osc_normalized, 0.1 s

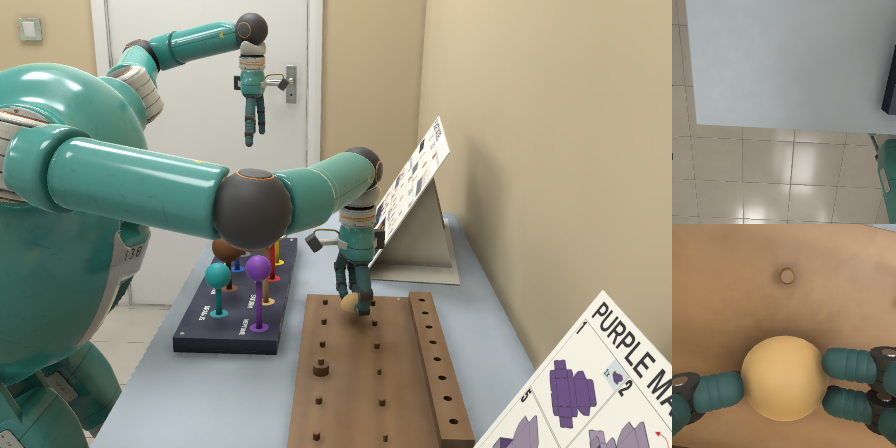R 517 -58 30, 1 -1 -100, -24 97 -1, 39, tips 0 -29 130, 12 27 131, -12 27 131. L 283 460 216, 0 0 -100, 0 -100 0, 126, tips 0 75 145, 12 -74 147, -12 -74 147. Base. Camera 482 -1042 508, 0 95 -32, 100 1 3

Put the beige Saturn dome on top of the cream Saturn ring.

[-0.026, 0.005, 0.128, -0.001, 0.006, -0.014, 0.62, 0.000, 0.000, 0.000, 0.000, 0.000, 0.000, 0.000, 0.000, 0.000, 0.000, 0.000, 0.000, 0.000, 0.000, 0.000, -1.00, 0.000, 0.000, 0.000, 0.000, 0.000, 0.000, 0.000, 0.000, 0.000, 0.000, 0.000, 0.000]
